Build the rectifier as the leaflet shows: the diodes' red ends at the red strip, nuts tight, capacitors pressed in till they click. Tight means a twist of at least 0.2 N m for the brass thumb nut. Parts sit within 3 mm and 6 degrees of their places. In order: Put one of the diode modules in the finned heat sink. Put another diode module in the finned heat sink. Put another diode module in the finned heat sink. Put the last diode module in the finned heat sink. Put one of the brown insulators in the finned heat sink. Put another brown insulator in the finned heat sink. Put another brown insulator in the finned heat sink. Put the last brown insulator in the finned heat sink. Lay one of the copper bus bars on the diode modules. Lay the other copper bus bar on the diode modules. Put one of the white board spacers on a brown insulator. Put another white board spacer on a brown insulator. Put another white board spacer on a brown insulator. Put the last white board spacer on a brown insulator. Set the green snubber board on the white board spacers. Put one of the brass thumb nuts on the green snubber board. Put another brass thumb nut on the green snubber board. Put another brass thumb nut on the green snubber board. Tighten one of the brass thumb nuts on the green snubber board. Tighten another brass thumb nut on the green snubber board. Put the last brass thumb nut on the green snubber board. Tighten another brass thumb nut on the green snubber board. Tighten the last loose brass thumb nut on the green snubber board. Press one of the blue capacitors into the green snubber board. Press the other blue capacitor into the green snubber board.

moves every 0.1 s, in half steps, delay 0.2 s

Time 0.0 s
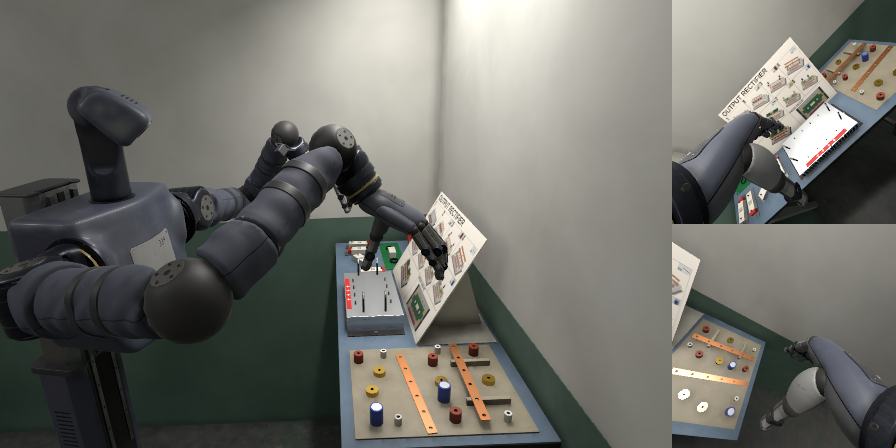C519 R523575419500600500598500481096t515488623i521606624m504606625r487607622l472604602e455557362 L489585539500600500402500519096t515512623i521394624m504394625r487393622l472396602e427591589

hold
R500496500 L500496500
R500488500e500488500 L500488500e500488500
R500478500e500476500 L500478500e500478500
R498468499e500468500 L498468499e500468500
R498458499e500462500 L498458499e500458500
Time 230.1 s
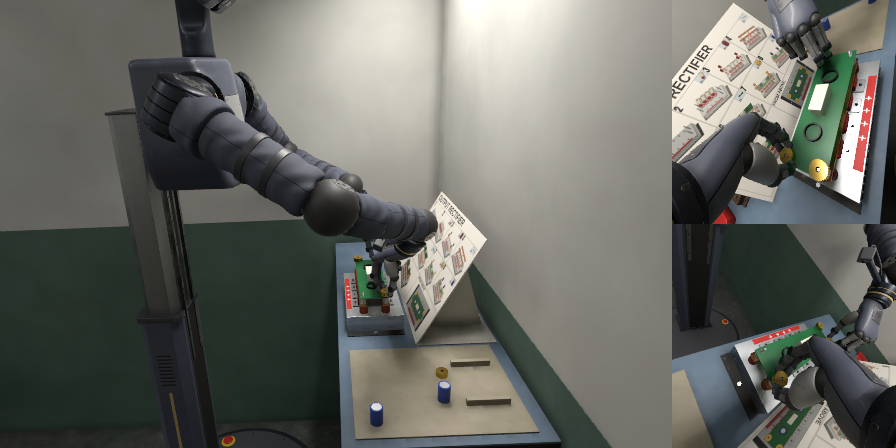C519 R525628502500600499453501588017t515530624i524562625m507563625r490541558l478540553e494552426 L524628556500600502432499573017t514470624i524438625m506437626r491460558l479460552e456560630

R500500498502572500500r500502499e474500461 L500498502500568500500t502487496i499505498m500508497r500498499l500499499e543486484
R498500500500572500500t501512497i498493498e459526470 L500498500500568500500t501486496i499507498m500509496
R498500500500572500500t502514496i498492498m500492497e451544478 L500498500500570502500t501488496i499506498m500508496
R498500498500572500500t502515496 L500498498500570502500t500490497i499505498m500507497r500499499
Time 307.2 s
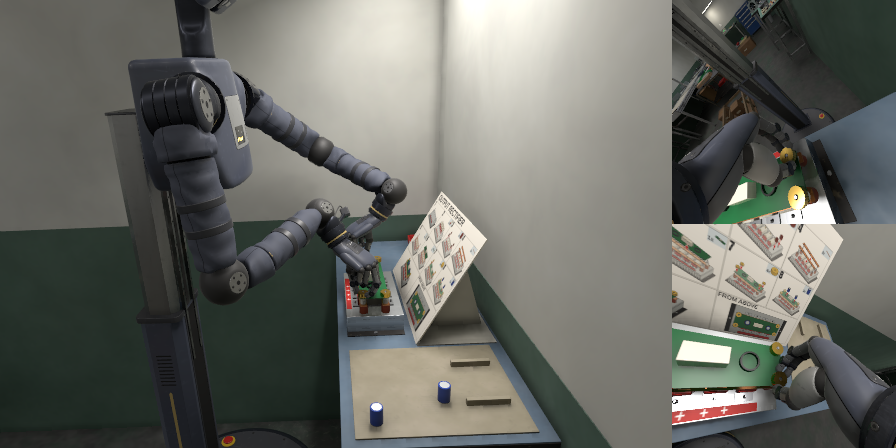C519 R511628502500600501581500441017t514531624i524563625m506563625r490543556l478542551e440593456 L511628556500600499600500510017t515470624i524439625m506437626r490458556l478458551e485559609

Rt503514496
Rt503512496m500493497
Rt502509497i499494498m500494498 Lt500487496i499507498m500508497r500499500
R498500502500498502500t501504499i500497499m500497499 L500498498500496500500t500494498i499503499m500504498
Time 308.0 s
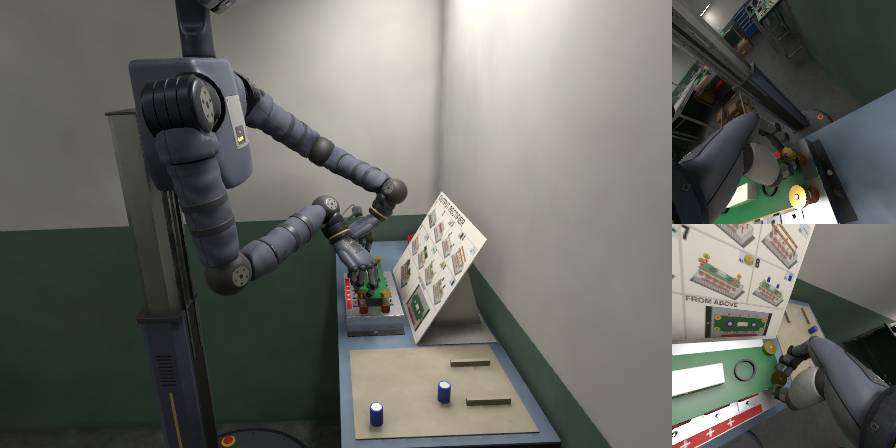C519 R511628502499600500574500432019t515530624i524565626m506564626r490543556l478542551e440593458 L511628556500600500599500512019t515471624i524438626m507436626r490457556l478458551e485559609

R500498500500392500500t500495500i500503500m500504499r500499502l500499501 L498498502500388498500t500504500i499494499m500496499r500501502l500501501
R498500498500392500500m500503499r500498506l501498505e542456376 L500500502500388498500r500501506l501502505
R500500498502394500500r500499504l500499504 L498500502498388500500i500497500m500499500r500501506l500501504
R500500496502398500500r500497504l500499503 L498500500498392500500l501502504
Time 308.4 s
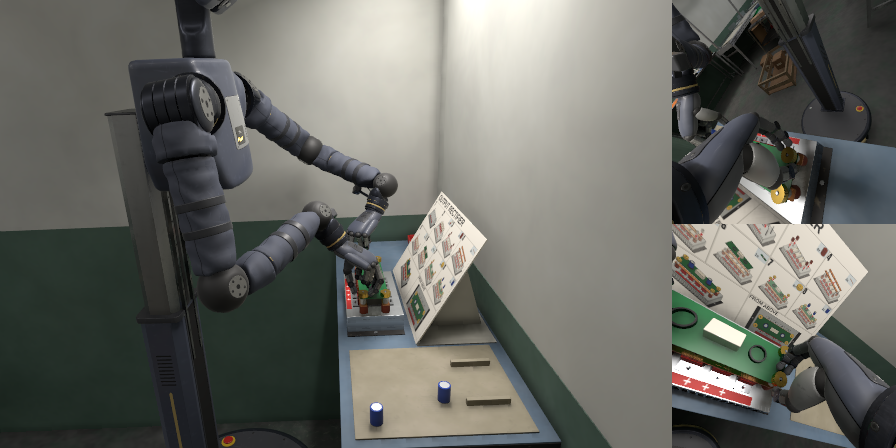C519 R511628502500600499600500495027t515526624i524569626m506568626r490543556l478541551e444590435 L511627556500600500566500575027t515475624i524433625m507432626r490458557l478459551e473559621

R500498498502402502500r500498504l500500502 L498500498500398498500i500501500r500500502l500501504
R502500498502406502500m500499500 L498500496498404498500i500501500r500500502l501501504e421512520
R502500498502410502500l501500502 L498500494498406498500r500500502e400554492
R502498498502412502500r500500502 L496502498500406500500r500500502e389576465
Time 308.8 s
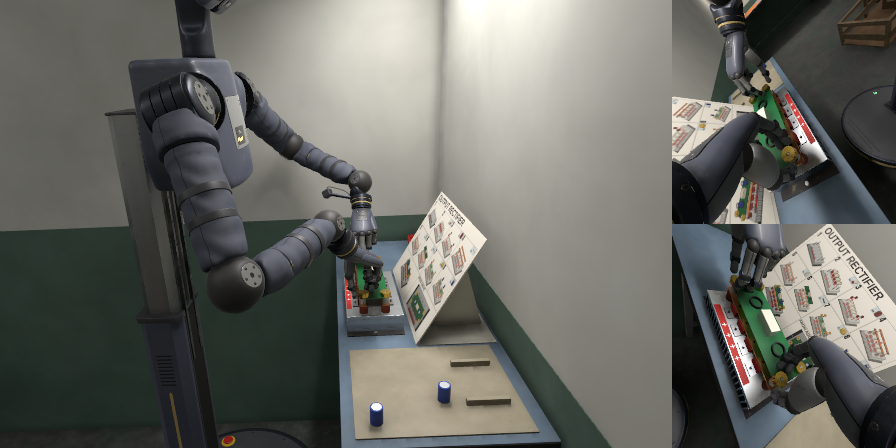C519 R510628502500600498574501568030t514524624i524569626m506570625r490540562l478540556e457577414 L511627556500600501490499599031t515476624i524430625m507431626r490459563l479461557e457556633

R504498498504414502500l500500502 L498500500500408498500r500500502
R506498496502414500500r500501501l500500502e571448515 L498500500502410498500e407576428
R504498498502410500500r500501501 L500502500502406498500
R504498500500404502500 L500502500502398500500
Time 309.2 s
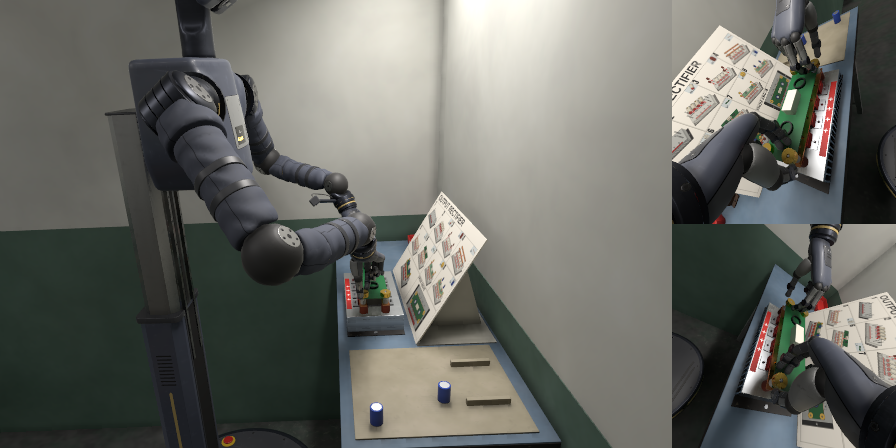C519 R511628502500600499507501600030t514524624i524569626m506569625r490540565l478540558e477560410 L511627556500600500422500563030t515476624i524431625m507431626r490459566l479461559e431574623

R502498502500398502500l501499500 L498500500502402500500
R502498502500394502500 L498500500502418500500
R502498502500392502500 L498502500504444500500
R502498502500392502500 L498502500504474500500
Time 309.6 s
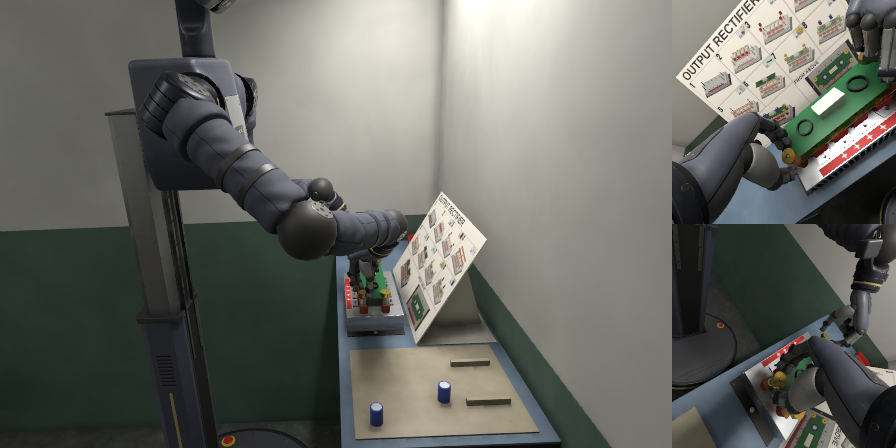C519 R511628502501600500445501584030t514524624i524569626m506569625r490540566l478539559e487558420 L511627556500600499400500503030t515476624i524431625m507431626r490459566l479461559e419586601

R502498502498402502500e540480586
R500498504498422500500
R500498502498448500500 L498500498500500500500
R500500498498474500500
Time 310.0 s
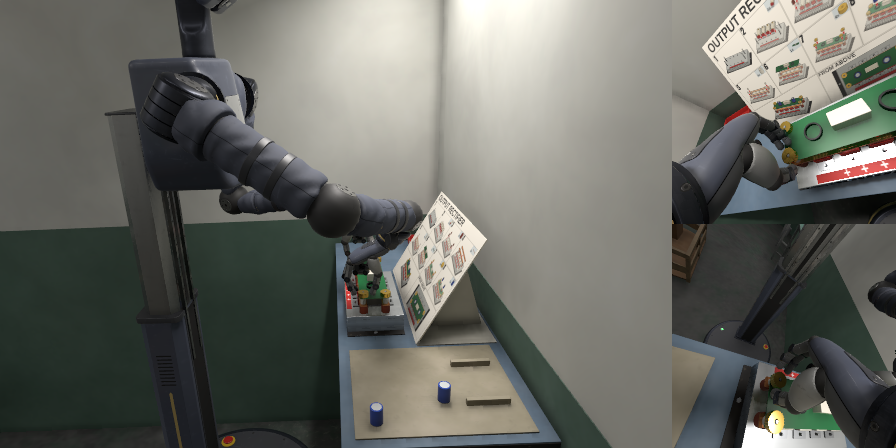C519 R511627502500600501401500513030t514524624i524569626m506569625r490540566l479539559e498554441 L510627556500600500403500477030t515476624i524431625m507431626r490459566l479461559e416590589

hold
hold
hold
R500502502500496500500t501505500i500494500m500496500 L500504502500496500500t500495500i500505500m500506499
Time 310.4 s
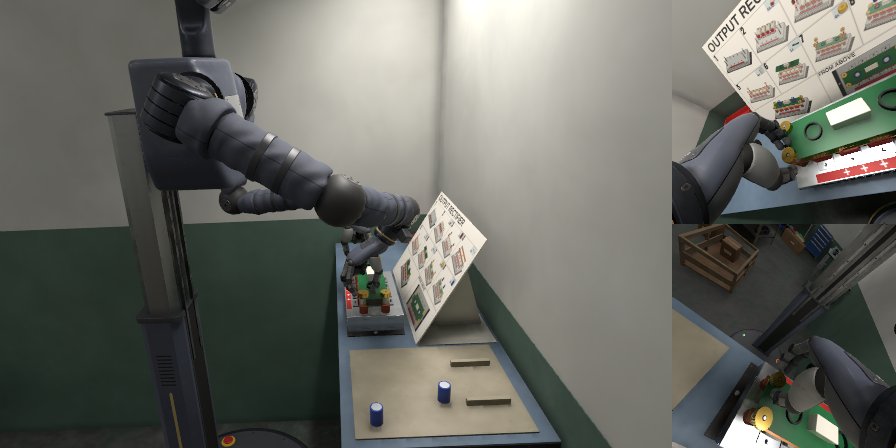C519 R511627502500600500400500496030t514524624i524569626m506569625r490540566l479539559e498553444 L510627556500600500403500477030t515476624i524431625m507431626r490459566l479461559e416590589

R500504502500492500500 L500506502500492500500
R498504500500492500500t500505500i500494500m500495500 L500504500500490500500i500505500m500506500
R500502498500492500500t500504500i500499500m500495500 L500500498500490500500t500496500i500505500m499500500
R500500500500490500500t500499500m500495500 L500500498500492500500t500496500i500505500
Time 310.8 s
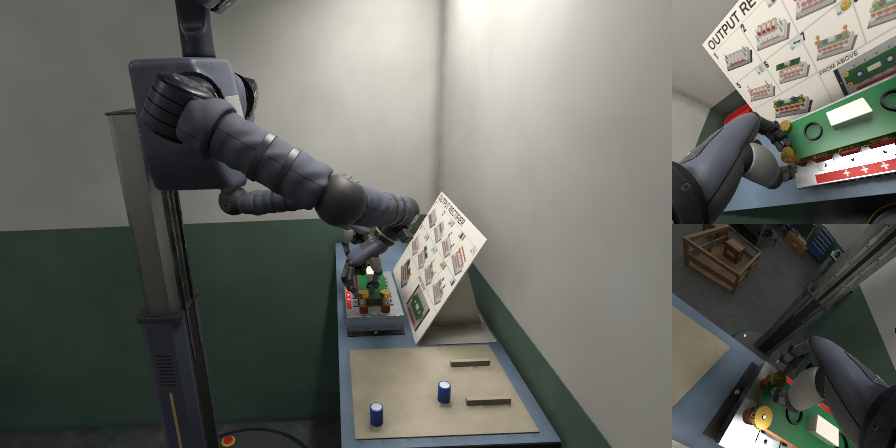C519 R511628502500600500400500492022t515528624i524565626m506565625r490540566l479539559e499553445 L510628556500600500404500473022t515472624i524435625m507435625r490459566l479461559e416591587

R500500500500490500500t500501500i499497499m500499500 L500500500500492500500t501498499i499502499m500503499e504504494
R500500500500492500500t501506498i499494498m500498498r500500499 L500500500500490500500t501492498i499503498m500507498r500500498l500499498e506502498
R502500500500500500500t501512497i499492498m500496498r500500497l500500497 L500500500500498500500r500500497l501500497e507498512
R500500500500542500500l501500497 L500500500500540500500t501491498i499504499l501500497e513482569
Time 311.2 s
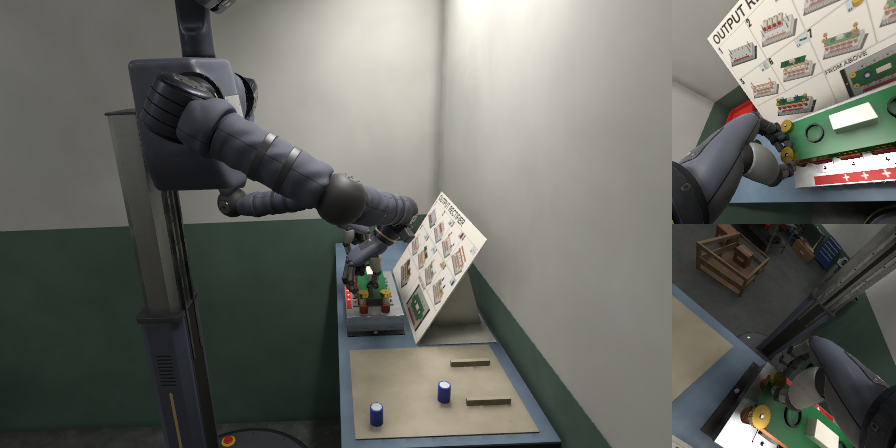C519 R511628502500600500401500486021t515528625i524564626m506563626r490540566l479539559e499553446 L510628556500600500405500468020t514471624i524437626m506435625r490459566l479461559e416591585

R500500500500588500500r500500497e481512433 L500500500500582500500i499505499m500506498r500500497l501500497
R500500500500608500500m500495498r500500497l501501497 L500498500500600500500t501490497r500500497
R500500500500612500500t502512497i498493498 L500498498500604500500t500488497m500506498l500500498
R500500498500610500500t502514496i498492498m500494498r500500497l500500498 L500500498498604500500t500487496i499506498m500507497r500500497l500500498
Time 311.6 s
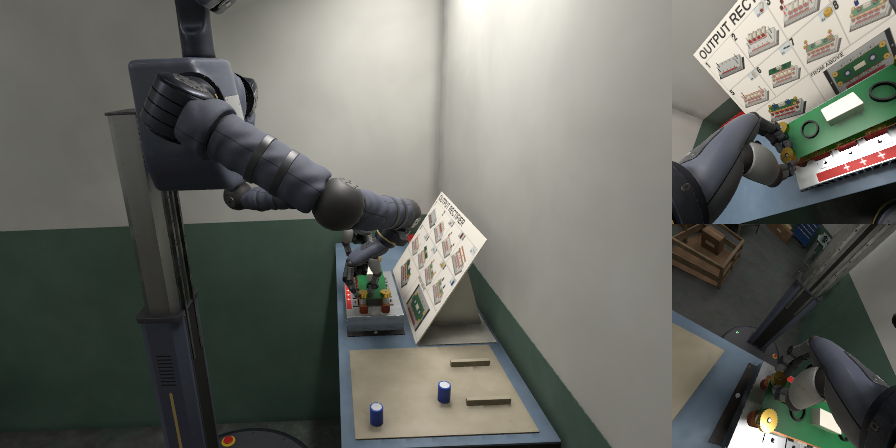C519 R511628502500600500404500527018t514530624i524563626m506563625r490540563l479539556e495556435 L511628556500600501400500506018t515470624i523437625m506437625r490460562l480461555e422584608

R498500498502606500500t503515496r500500497l500500498e448508414 L498500500498602502500t500486496l500500498
R498500498502602498500l500500498 L500498502498596502500m500507497r500499497l500499498
R498500500502600500500r500501497l500501498e441516437 L500498502498592500500
R498500502502594500500e428538457 L500498502498588500500e583448522
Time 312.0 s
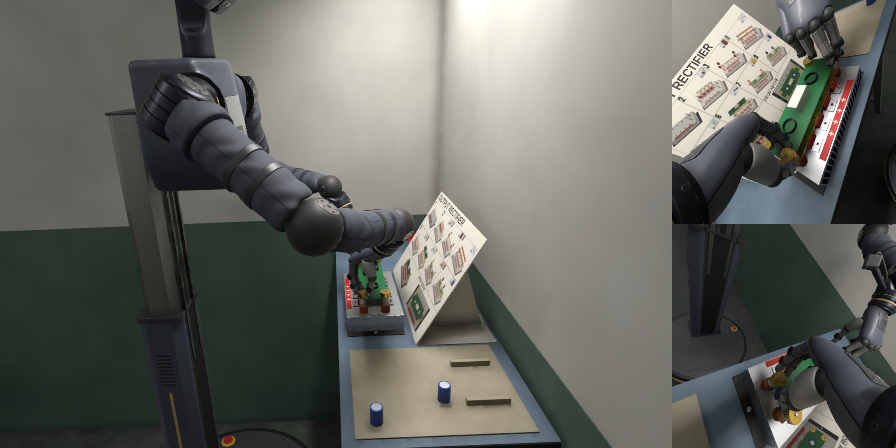C519 R511628502500600499455501589017t514530624i524563626m507562625r490540559l479540553e484558416 L510628556500600501433499574018t515470624i523438625m506436625r491460559l479461553e442565630

R496500500500588498500 L502498504498584502500r499499499l500499499
R496502502500588498500m499494497r499501499l500501499e431544487 L502500504498582502500
R498502502500592500500 L502500502498586500500
R496500502498594500500 L500498502498590500500t499488496i499507498m500508497r500499499l500499500
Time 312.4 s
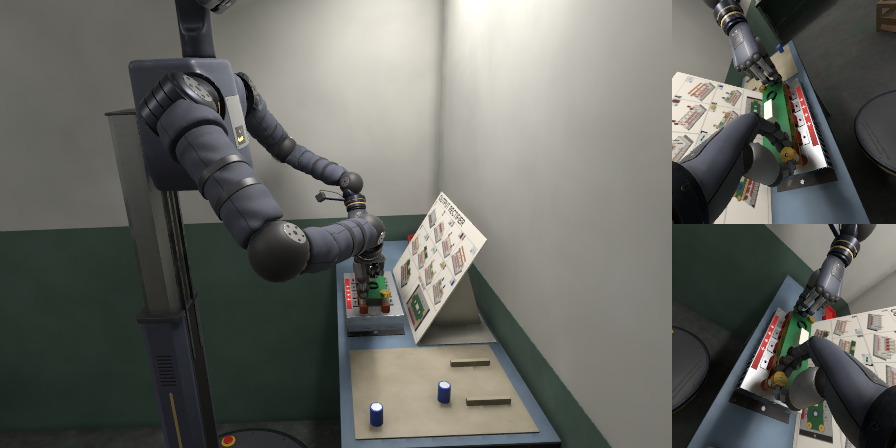C519 R511628502500600500516500599017t514530624i524563626m507562625r491541557l479540552e473564409 L511628556500600501485499599017t516469624i524437625m506436625r490459557l479460552e454559632

R498502504498600500500i499491497r500502499l500501500 L500498502500596500500
R498502502498610498500 L502500500500602500500t499489496r500499499
R498500502498614498500 L502500500500604502500i499506498
R498500502498614500500 L500498500502604502500t499487496e573494439
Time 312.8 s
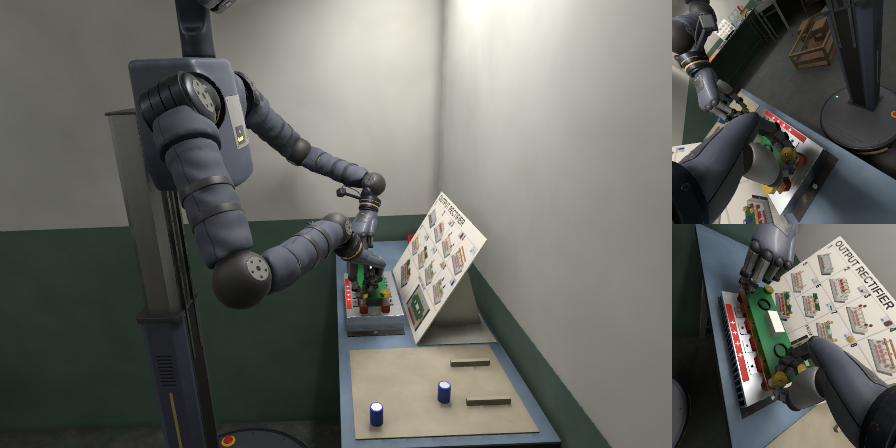C519 R511628502499600500578500563017t514530624i524562626m506562625r490542556l478541551e456578415 L511628556501600500551500586017t515469624i524437625m506436625r490458556l478458551e467561624

R498500502498612500500 L500498500502590500500
R498500504496612500500e472530637 L502498500500570500500t500487497i499505499
R498498504496598502500 L500498500500542500500t500492498i499503499m500506498
R498498504498576502500 L500498500502516500500
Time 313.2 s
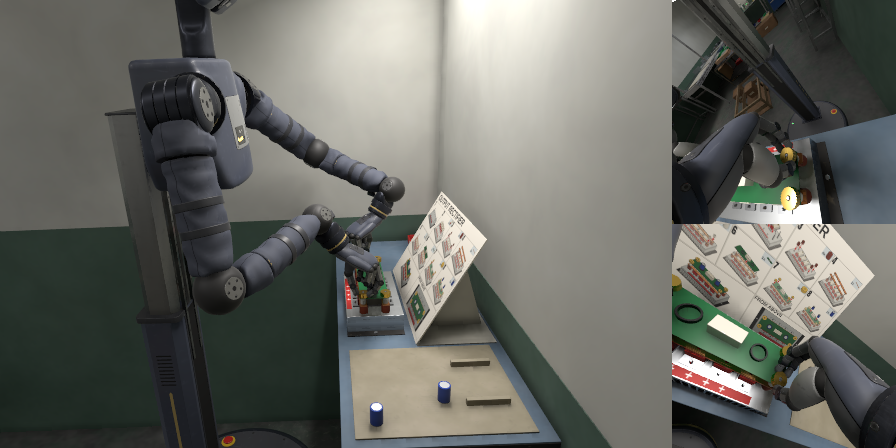C519 R511628502500600502598500482017t514530624i525562625m506562624r490543556l478542551e440592439 L511628556500600500596500528018t514470624i524438625m507436625r490457556l478458551e482560611

R498498504498546500500
R496498504498518500500t505515495
Lt500490497i500504499
R498498502 Lt499491497
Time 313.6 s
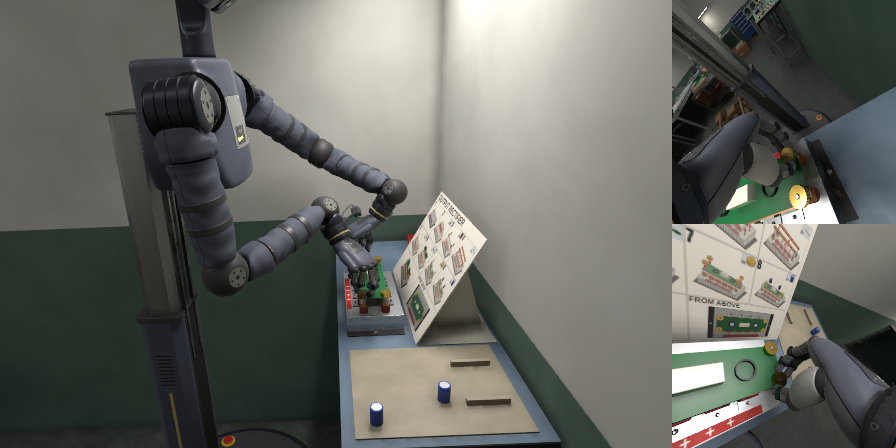C519 R511628502501600501572500431017t514530624i525562626m506562625r490543556l478542551e438593460 L511628556500600500600500509018t515470624i523437625m507436625r490457556l478458551e485560608

hold
R500498504t502510497i498492497m500496498
Rt501506499i498495499m500498500 L500498502500498500500t500494499i499502500m500504499
R500498504500496500500t500501500i500499500m500499500 L500498500500494500500t500499500i500501500m500501500
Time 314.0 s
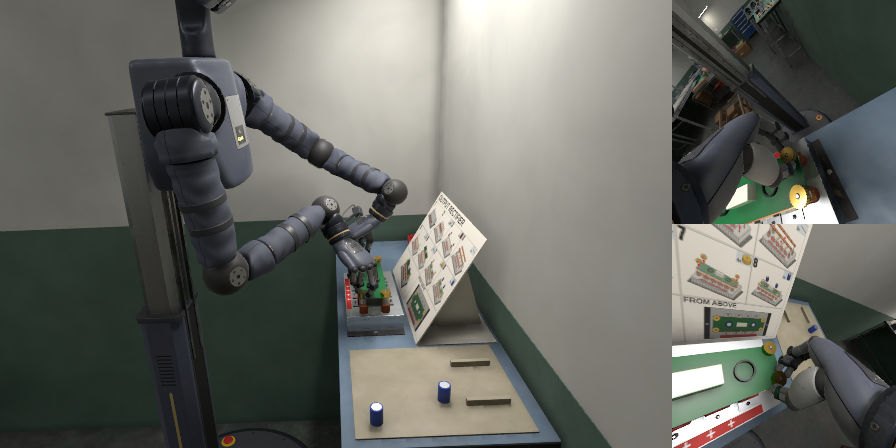C519 R511628502500600500572500430017t516531624i525563626m506562625r490543556l478542551e439593460 L511628556500600500600500509018t515470624i524438625m507436625r490457556l478458551e485560608

R500498502500480500500t500499500i500501500m500501500 L500498500500480500500t500501500i500499500m500499500
R500496502500442500500t501498500i500502500m500502500e507500430 L500496502498440498500t500502500i500498500m500498500
R500494502500408500500t501497500i500503500m500503500 L498496502498404498500t500503500i500496500m500497500
R498496500500396500500t500496500i500506500m500503500r500499501l500500501 L498496500500390500500t500503500
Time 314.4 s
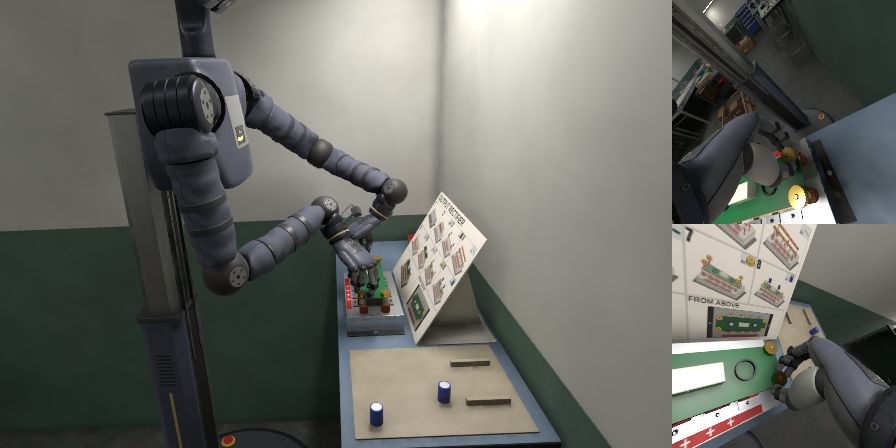C519 R511628502500600500580500440020t515530624i525565626m505564625r490543556l478542551e439593453 L511628556500600500597500523021t514471624i524436625m507434626r490457556l478458551e481560612

R498500498500396500500i500504500m500503500r500498504l501498503e532466375 L500498500500390500500i500497500m500497500r500501501l500501501e427496563
R498502496500396500500m501502500r500499503l501497504 L500500500498390500500t500502500m500498499r500503503l500500503
R500500496502396502500t500499500i499500500r500499506l500499503 L498500500498388500500r500502506l500501503
R500500498502396502500l500499502 L498500500500390498500i500499500l501503504
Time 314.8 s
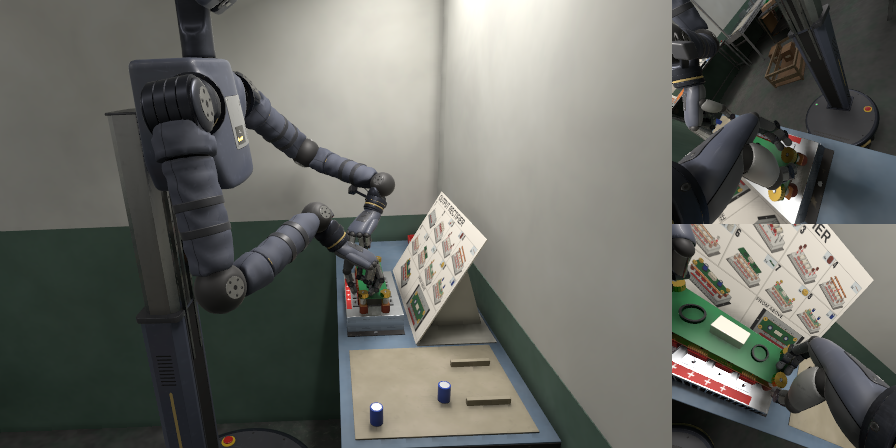C519 R511628502500600499600500504028t516526624i525569626m506568625r490542557l478541552e443590433 L511627556500600501558499581027t514474624i524433625m507432626r490457556l478459551e470561622

R502500498502400500500m500501500l500500502 L498500496498394498500t501501500r500500503l501502505e419504530
R502500496502404500500r500500502 L498500494498400498500r500500502e400544498
R502498496502408502500r500500502l500500502 L496500496498404498500r500500502e384576463
R502498496502412502500r500500502 L498500498500404498500r500500502l500500502e388580443
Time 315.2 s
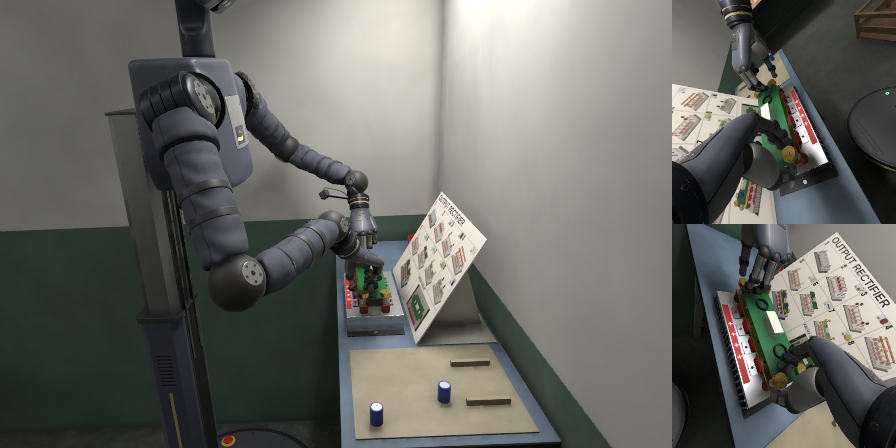C519 R511628502500600499568501574029t515525624i524570626m506569625r490541563l478539556e458576413 L511627556500600501479499598029t514475624i524431625m507430625r490460562l479461556e453559632

R504498498502412502500l501500502 L498500500502404500500r500500502
R504500498500410502500r500499501 L500500500502402500500r500500502
R504500500500406500500 L500502500502398498500e412580362
R502500500502400502500l500500501 L498502500502402498500
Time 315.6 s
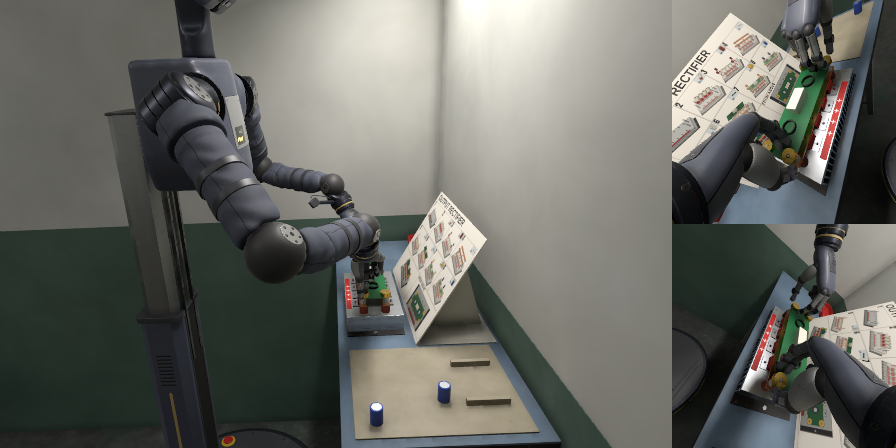C519 R511628502500600499497501600029t515525624i524570626m506570625r490541565l479539558e478561412 L510627556499600500414500551030t515476624i524431625m507430625r490460565l478461560e425580615

R502498500500396502500 L496500500502418500500
R500498502500394502500 L498500498502442500500
R502498502500394502500e554480589 L500500498502470500500
R502500502498402502500
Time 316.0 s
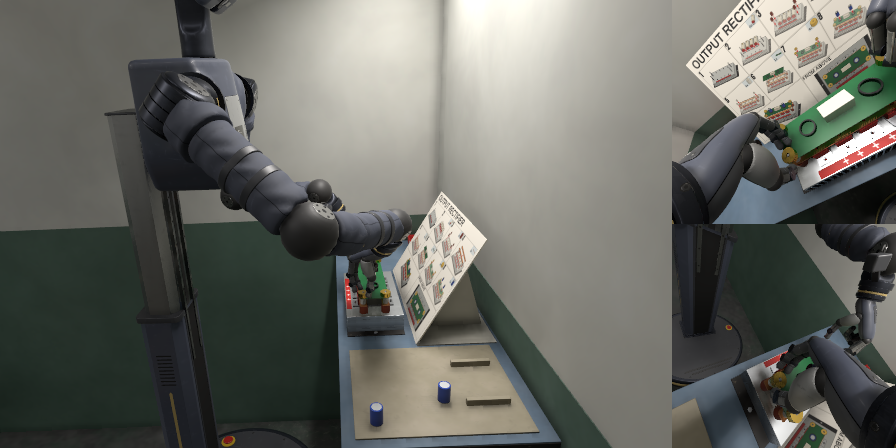C519 R511627501501600500428500570029t515525624i524570626m506570625r490540566l479539559e490558427 L510627556500600499401500487030t515476624i524431625m507430625r490460566l478461560e414590588

R502498502498422500500
R500498502498446500500
R500500498498472500500 L498500498
R498500498
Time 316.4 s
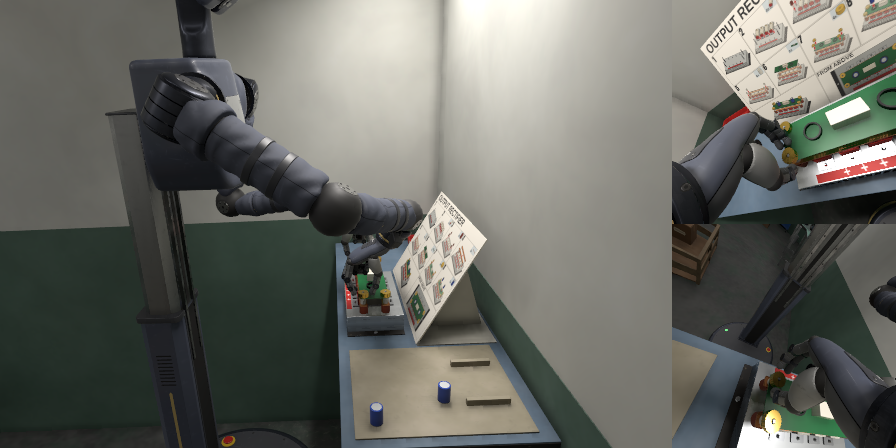C519 R511627502500600501401500516029t515525624i524570626m506570625r490540566l479539559e496555439 L511627556500600500402500479030t515476624i524431625m507430625r490460566l478461560e414591585

hold
hold
R500502502500496500500t500504500i500493499m500495500 L500502502500496500500t500496500i500505500m499504500
R500506500500492500500 L500504500500492500500
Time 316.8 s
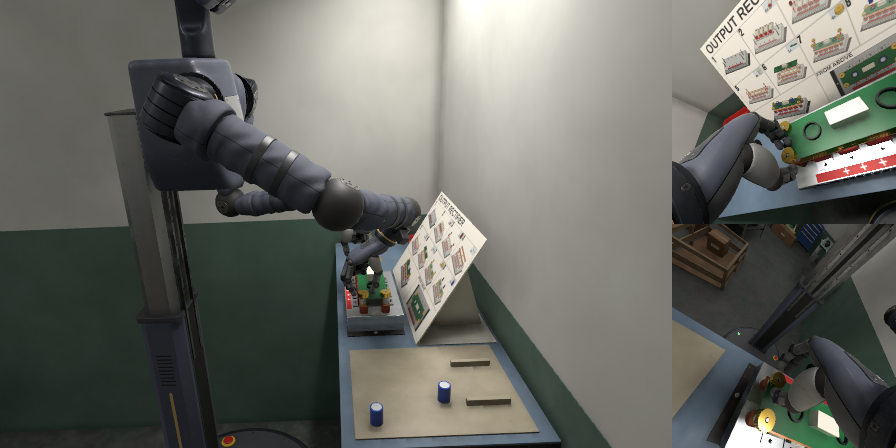C519 R511627502500600500400500504029t515525624i524570626m506570625r490540566l479539559e497555442 L510627555500600500402500479030t515476624i524431625m507430625r490460566l478461560e414591585

R500504498500492500500t500504500i500494500m500495500 L500504498500490500500i500505500m500504500e504500494
R500502500500492500500t499504500i499500500m500495500 L500502500502490500500t500497500i499506500m500504500e508500504
R500500500500490500500t500499500i500501500m500495500 L500500500500492500500i499501500m500504501e508500506
R500500500498490500500t500501500i500498500m500499500 L500500500500492500500t500497500m500505500e508502504
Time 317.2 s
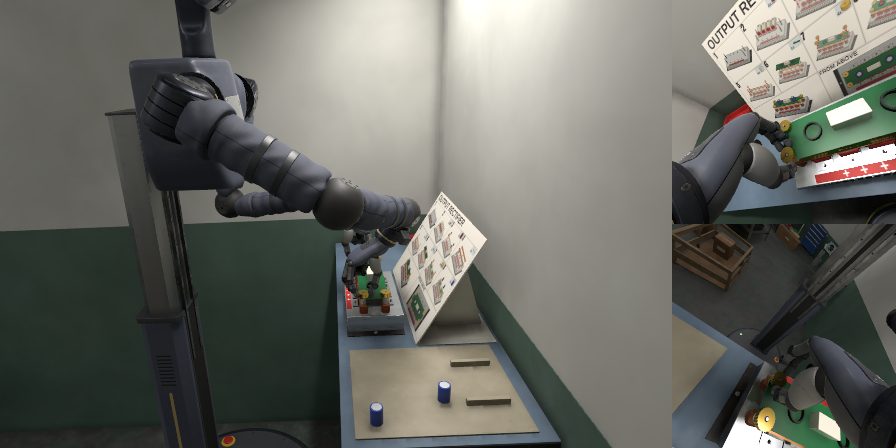C519 R511628502500600500400500499021t515528624i524564626m506564625r490540566l479539559e498555444 L510628556500600500404500473022t515472624i524436626m506435625r490460566l478461560e415591584

R500500500498490500500t501507498i500494499m500497498r500500499l500500499 L498500500500490500500i500504499m500501499e504502496
R500500500500500500500t501512497i499492498m500496497r500500497l501500497 L498500500500498500500t501492498i499508498m500503498r500500498l501499498
R500500500500542500500t501510497i499494498m500496498 L500500500500540500500t501490498i499509498m500503498r500500497e500488546
R500500498500584500500t501510497i499494498r500500497l501501497e477512433 L500500498500582500500t501490497i499509498m500505498r500500497l501500497
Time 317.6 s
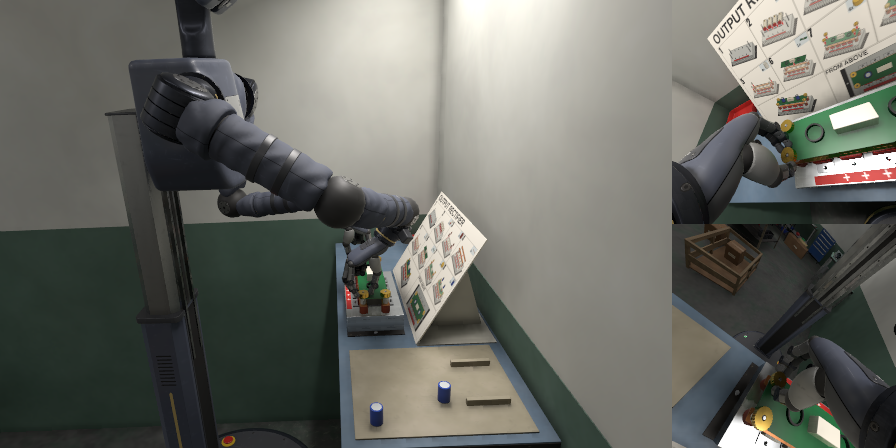C519 R511628502500600500400500492020t515529624i524564626m506563626r490540566l479539559e498554445 L510628556500600500405500467020t515471624i524436626m506437626r490460566l478461560e416591585

R500500500500602498500t502511497i499494498r500500497l500500498 L500500500500600500500t501489497r500500497l500500497
R500500500500608498500t503513497i499493498m500495498r500500497l500500498 L500500500500604500500t501487496i498509497m500506498r500500497
R498500498502610500500t503514496m499494498r500500497l500500498e448514406 L500498498498606500500t501486496i498509497r500500497l500500498
R498500498502608500500t503515496i498492498r500501497l500501498 L500498500498604502500t501485496m500506498r500500497l500499498
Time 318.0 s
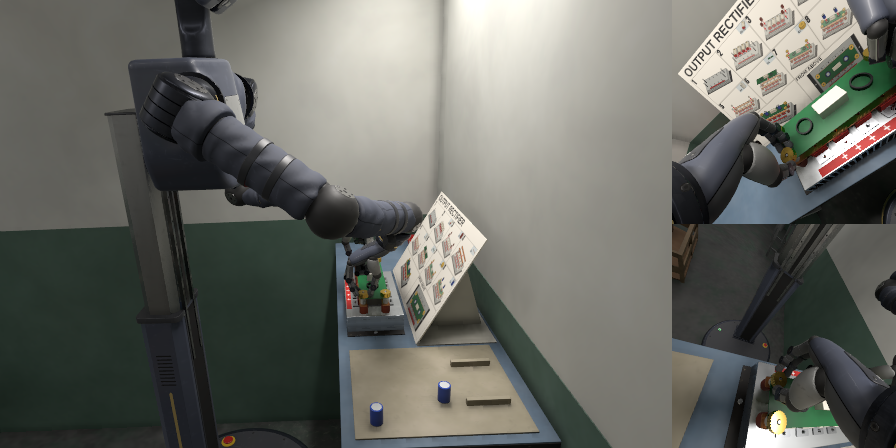C519 R511628502500600499409501542018t514530624i524563625m506562625r490540562l479540555e494557434 L510628556500600501402500517017t515470624i525438626m506437625r490460562l479461556e420585605

R498500498502602500500l500501498 L500498502498598502500l501499498
R498500500502596500500r500501498l500501498e441516441 L500498504498592500500r500499497l500499498e580446538
R498500502502592498500 L500498504498588500500
R496500502500588498500 L500500504498586500500i498510497l500499498
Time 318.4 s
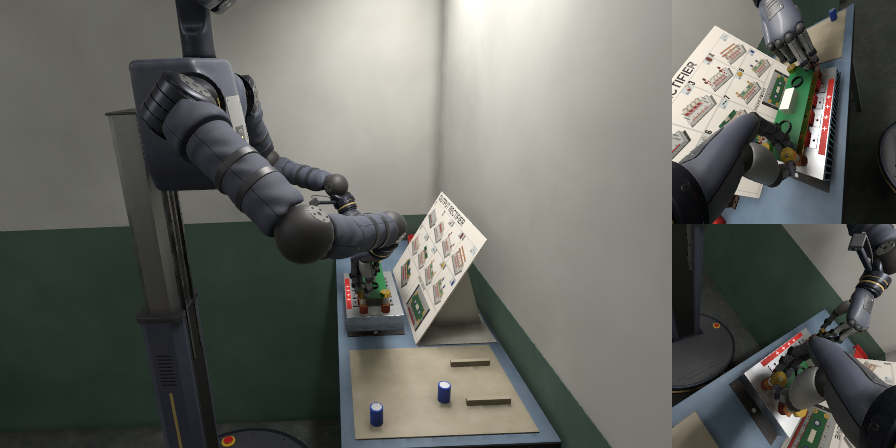C519 R511628502500600499468501595017t514530624i524563626m506562625r490541558l479541553e482559415 L510628556500600501442499582017t515470624i524438626m506438625r490460559l479460554e440567629

R496500502500586500500i499491497r499501499l500501499e435542487 L502500504498586502500
R496502504500590500500 L502500502500588502500t500487496m500507497r499499499l500499499
R496502504500594498500 L500500502500590500500
R498500502500600498500t505514496r500502499 L500500502500596500500
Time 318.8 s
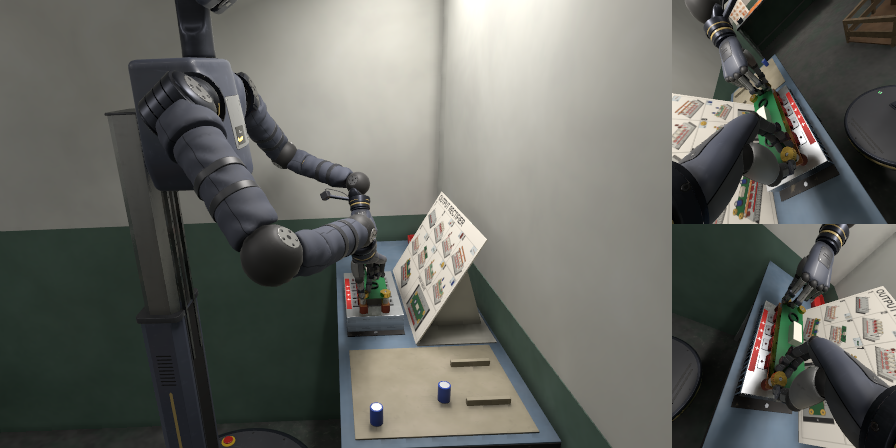C519 R511628502499600500535501594017t514530624i524563626m505562625r490541557l478541551e469566409 L511628556500600500504500600017t516469624i525437626m506437625r490459557l478458551e455563628

R498500504498606500500 L500500502500602500500r500498499
R498500504498608500500 L500500500500604502500t501489496i498509497m500506497e579492445
R498500504498610498500e443562610 L500498500502602502500t501490497i498508498m500505498
R498498504498610498500 L502498500502586500500i498507498
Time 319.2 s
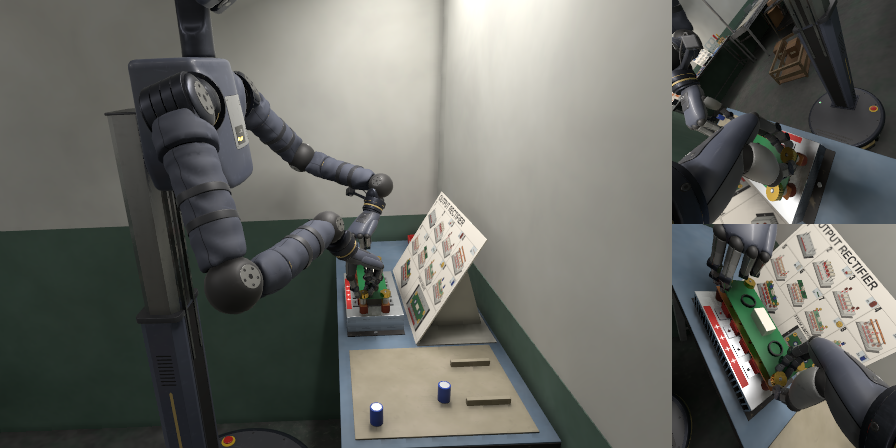C519 R511628502499600500590501544017t514530624i524563625m505562625r490543556l478542551e452582419 L511628556501600499570500571017t515469624i525438626m506437625r490458556l478458551e470564618

R498498504498606500500 L502498500500564500500m500504499
R498498504498590500500e485518611 L500498500500536500500
R498498504498568500500
R498498504498538500500 Lt501490497
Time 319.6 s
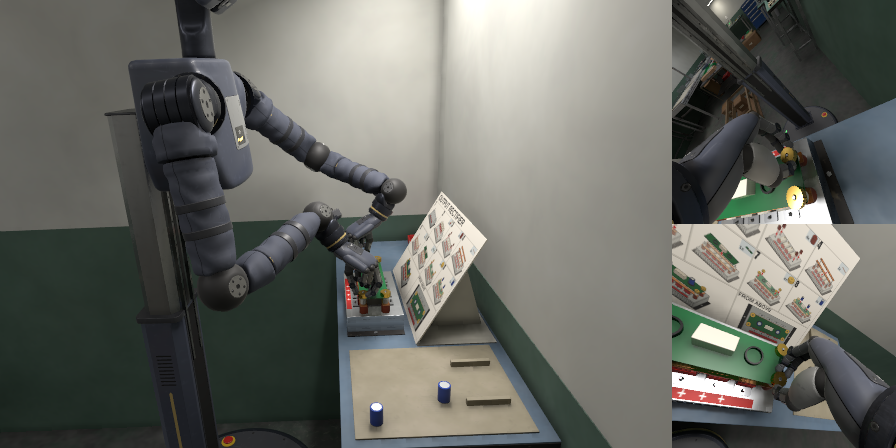C519 R511628502500600501590501457017t515530624i524563625m505562625r490543556l478542551e441593449 L511628556500600500599500511017t515470624i524438626m506437625r490457555l478458551e483562608

R498498504498514500500 Lt501489497m500505498
Lt501488497i498509497m500506498
Lt501490497i498508497m500505498
Rt503512497i498492498m500496498 Lt501492498i499506498m500503498
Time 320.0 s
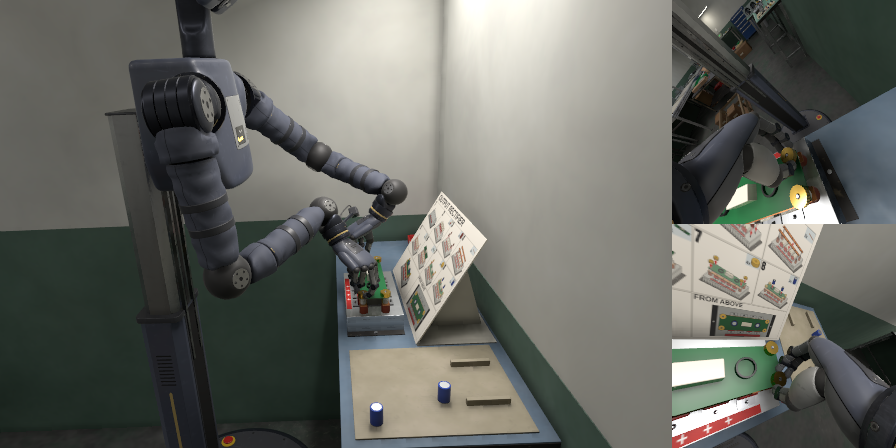C519 R511628502500600500577500436017t515530624i524563625m505562625r490543556l478542551e440593456 L511628556500600500600500509017t515470624i524438626m506437625r490457555l478458551e483562607

R498498504500496502500t501504499i499497499m500498499 L500498500500496500500t500497499i500502499m500501499
R498498502500488502500t500499500i500501500m500501500 L500498500500488500500t500501500i500499500m500499500
R500496502500456500500t500497500i500501500m500501500 L500496502500452500500t500502500i500498500m500498500
R500494502500422500500t500497500i500502500m500503500e512490406 L498494502498412500500t500503500i499497500m500497500
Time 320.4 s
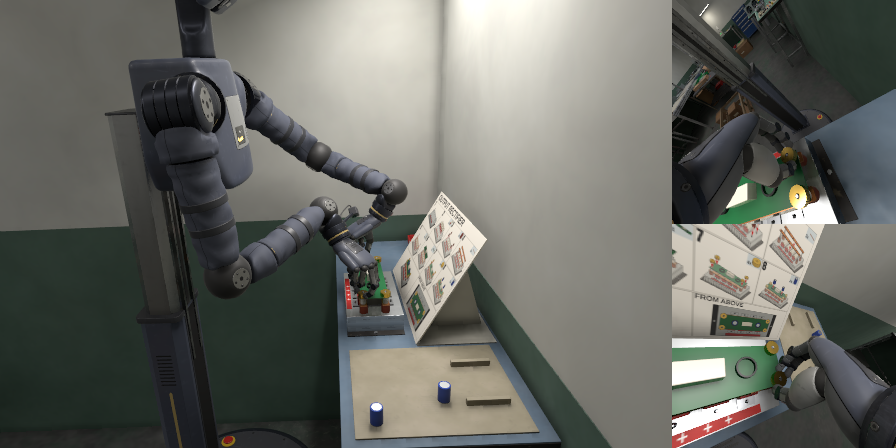C519 R511628502500600500578500438018t515530624i524564626m505563625r490543556l478542551e441593456 L511628556500600500599500512019t515470624i525437626m506436625r490457555l478458551e483562607

R498496500500406500500t500496500i500504500m500504500 L498496502498394498500t500504500i499497500m500496500
R498500500502404500500m500505500r500499502l500499501 L500498502500390500500t500504500i499494500m500496500r500501502l500500502
R498500498502404500500m501503500r500498506l501498505e539456388 L500500500500390500500t500502500i500496499r500502506l501502505
R500500498502402500500r500498504l500498503 L500500500500390498500r500502504l501503505
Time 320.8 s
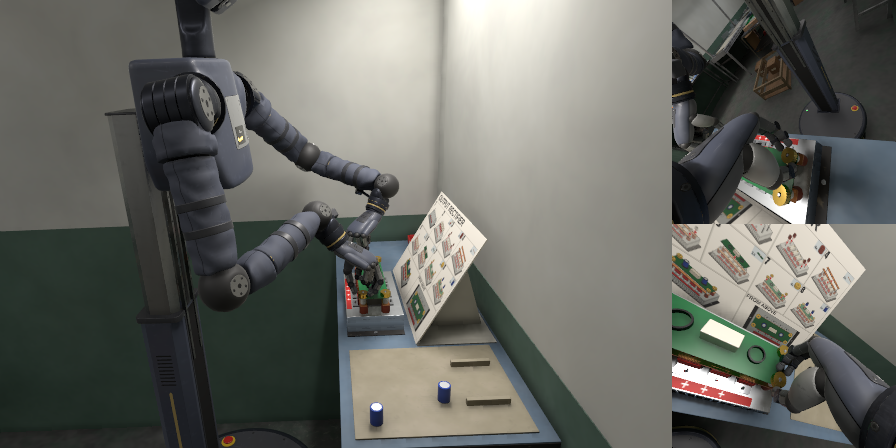C519 R511628502500600499600500492026t514526624i524568626m505567625r490543556l478542551e443591439 L511628556500600500572500570026t515474624i524433626m506432625r490457556l478458551e473564616

R500500498502406502500r500497504l501498505 L498500500500392498500r500502506l501502505
R500498498502410502500r500498504l500499504 L498500500498398498500r500501505l500500503
R502498498502424500500 L498500496498402498500i500501500l500500502e419510518
R502500498502442500500 L498500496498404498500r500500502l500500502e404542488
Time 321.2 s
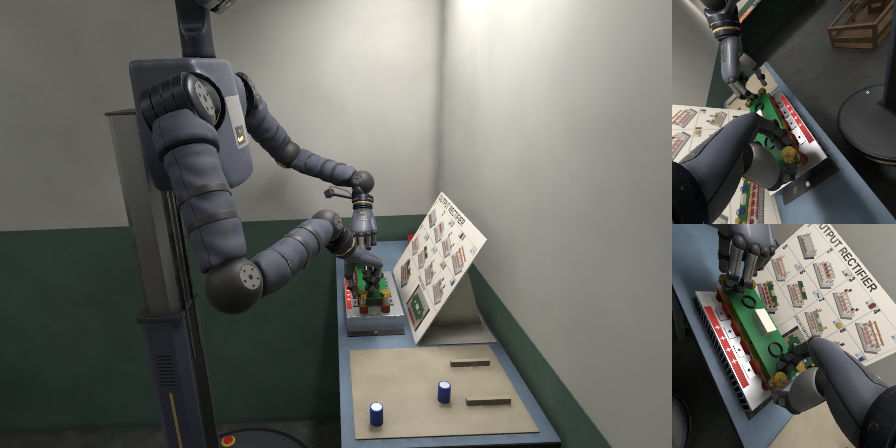C519 R510628502500600499574501567029t514525624i524569626m506569625r490539562l478539557e457577414 L511628556500600501487499599030t515476624i524430625m506430625r490460563l479461558e452562630

R500500498502462502500r500501502l501500502 L496500498498402498500r500500501e400558463
R500500498500482502500 L496500498500398500500r500500501
L498498496502394500500e402582398
R502500500 L500500498502390498500
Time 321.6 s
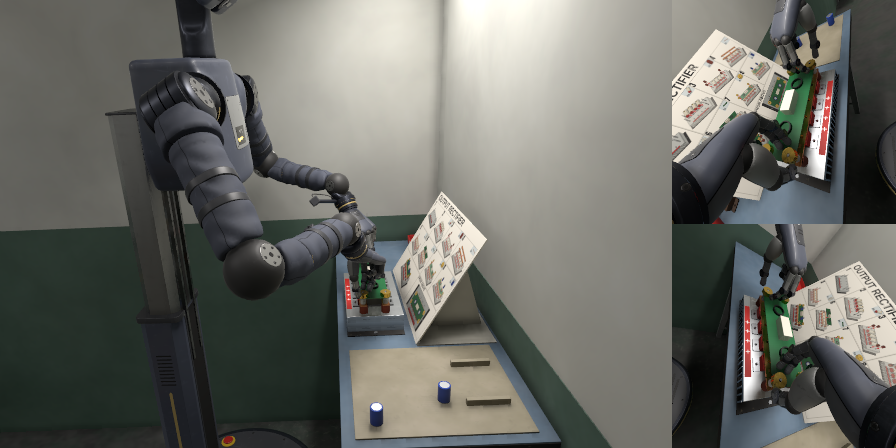C519 R511627502500600500551500586029t514525624i524569626m506569625r490540565l479539559e464570409 L510628556500600500430500571030t515476624i524431625m506430625r490460566l478461559e437570627

R502500500502500500500 L500500500502396498500
L498500500504416500500
L500500500504442500500
L500502500502470500500
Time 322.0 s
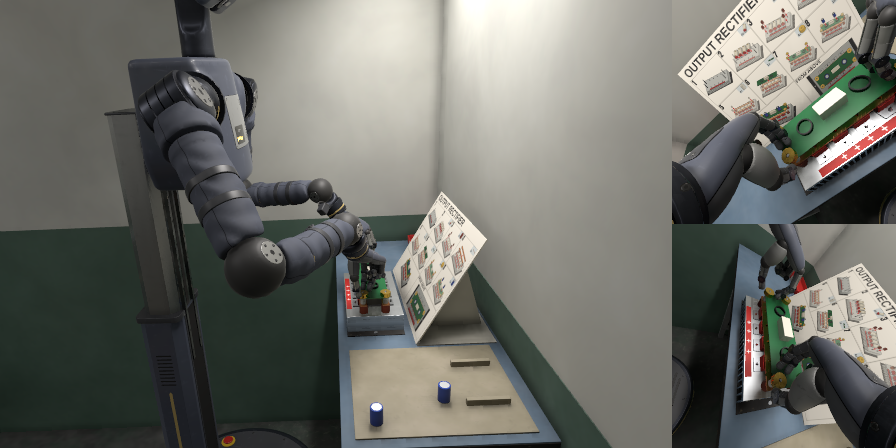C519 R511628502500600500550500586029t514525624i524569626m506569625r490540566l479539560e465569409 L510627556500600499400500495030t515476624i524431625m506430625r490460566l478461560e416589594

hold
hold
hold
R498502498500496500500t501504500i500493499m500495500
